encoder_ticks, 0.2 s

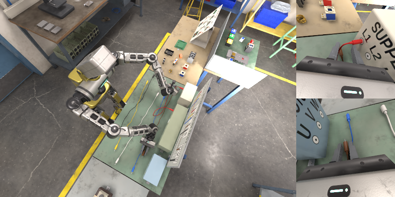R joints 77 7 -103 47 46 -106 -53, 574 -251 18, 7 -83 -56, -100 -9 0, 21. L joints 88 36 -113 77 42 -90 -61, 583 383 51, 33 76 -56, 92 -39 0, 36. Torso joints 404. Base. Camera 589 -338 1154, -16 40 -90, 89 46 5
2930,2133,876,2581,2573,844,1448,21,3050,2457,766,2924,2523,1022,1357,36,404,0,0,2048

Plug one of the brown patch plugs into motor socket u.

2927,2131,876,2577,2573,847,1447,20,3050,2456,766,2922,2523,1022,1356,36,404,0,0,2048
